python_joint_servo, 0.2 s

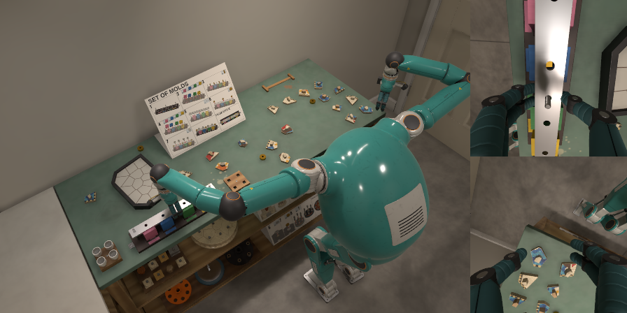R joints -38 91 87 134 -69 99 100, 287 -390 109, 0 -1 -100, -51 86 0, 67, tips 0 -43 145, 12 42 147, -12 42 147. L joints 109 124 -91 80 -71 85 -19, 347 675 75, 0 -1 -100, 100 3 0, 34, tips 0 25 145, 12 -26 146, -12 -26 146. Torso joints 353. Base. Camera -526 827 1354, 57 -30 -76, -53 -84 -7
right.servo_j([-0.662, 1.596, 1.510, 2.336, -1.202, 1.732, 1.752])
right.gripper.move(0.067)
right.move_thumb(0.000, -0.043, 0.145)
right.move_index(0.012, 0.042, 0.147)
right.move_middle(-0.012, 0.042, 0.147)
left.servo_j([1.894, 2.158, -1.594, 1.390, -1.234, 1.487, -0.335])
left.gripper.move(0.034)
left.move_thumb(0.000, 0.025, 0.145)
left.move_index(0.012, -0.026, 0.146)
left.move_middle(-0.012, -0.026, 0.146)
torso.move(0.353)
base.move(0.000, 0.000, 0.000)

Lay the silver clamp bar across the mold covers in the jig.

right.servo_j([-0.662, 1.597, 1.510, 2.336, -1.202, 1.732, 1.753])
right.gripper.move(0.068)
left.servo_j([1.891, 2.156, -1.598, 1.389, -1.232, 1.480, -0.337])
left.gripper.move(0.023)
left.move_thumb(0.000, 0.026, 0.145)
left.move_index(0.012, -0.025, 0.146)
left.move_middle(-0.012, -0.025, 0.146)
